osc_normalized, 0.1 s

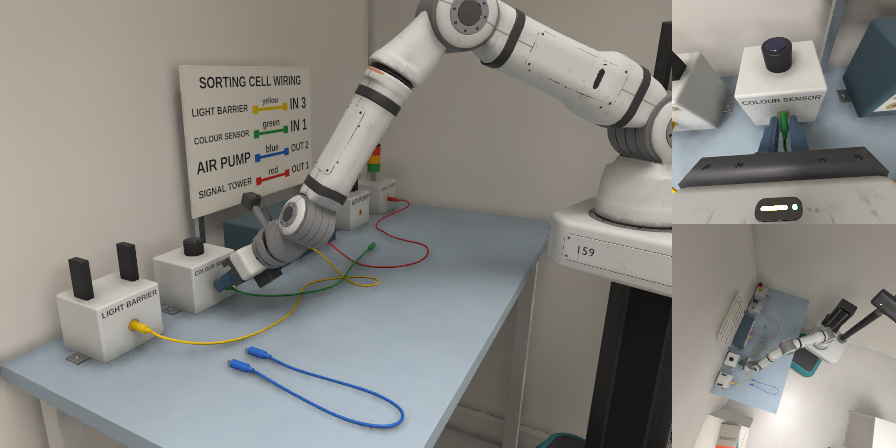R 614 -480 48, 24 -75 -61, -95 -30 0, 14. Base. Camera 1032 271 406, -65 -71 -29, -74 67 -1

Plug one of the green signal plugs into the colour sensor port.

[0.000, -0.001, 0.002, 0.000, 0.000, 0.000, 0.57, 0.000, 0.000, 0.000]
